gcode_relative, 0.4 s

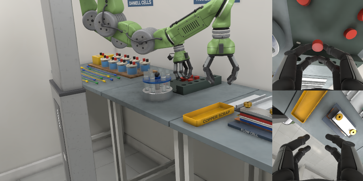R 338 -527 205, 0 0 -100, 79 -61 0, 42, tips 19 -28 146, 18 29 146, -18 29 147, -18 -29 147. L 539 35 64, 7 -20 -98, 95 33 1, 25, tips 18 20 146, 18 -21 146, -18 -6 142, -18 6 142. Base. Camera -345 -1391 508, 36 89 -29, 91 -40 -8

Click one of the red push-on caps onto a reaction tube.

T1 G91 G1 X0.0 Y0.0 Z0.0 A0.0 B0.0 C0.0 S42.2
T2 G91 G1 X-47.7 Y-31.8 Z66.1 A7.0 B2.8 C0.5 S9.4
T2 M100 (thumb) 0.0 1.3 1.1
T2 M100 (index) 0.0 -2.0 2.0
T2 M100 (middle) 0.0 -2.3 1.2
T2 M100 (ring) 0.0 2.5 1.7
